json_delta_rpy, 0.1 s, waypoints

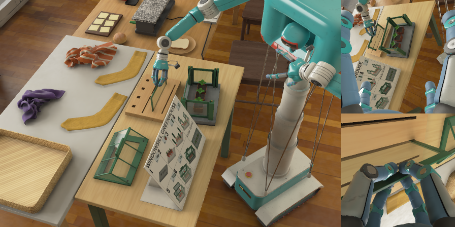R 549 -438 117, 45 40 -80, 89 -21 39, 8, tips 0 -10 124, 10 0 124, 0 12 124, -12 0 124. L 314 145 518, -11 -85 -51, -99 5 13, 126, tips 0 73 123, 73 0 123, 0 -73 123, -73 0 123. Base. Camera 1306 933 1564, -35 -58 -73, -84 54 -3

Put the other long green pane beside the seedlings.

{"right": {"position": {"x": -0.3, "y": -0.3, "z": 0.4}, "rotation": {"roll": 0.0, "pitch": 0.1, "yaw": 0.0}, "grip": 0.00, "thumb": {"thumb_x": 0.0, "thumb_y": 2.6, "thumb_z": -0.3}, "index": {"index_x": -3.6, "index_y": 0.0, "index_z": -0.6}, "middle": {"middle_x": 0.0, "middle_y": -3.9, "middle_z": -0.5}, "ring": {"ring_x": 5.1, "ring_y": 0.0, "ring_z": -0.8}}, "left": {"position": {"x": -0.3, "y": 0.0, "z": 0.0}, "rotation": {"roll": 0.0, "pitch": -0.2, "yaw": 0.1}}, "base": {"forward": -0.1, "left": 0.0, "turn_left": 0.0}}
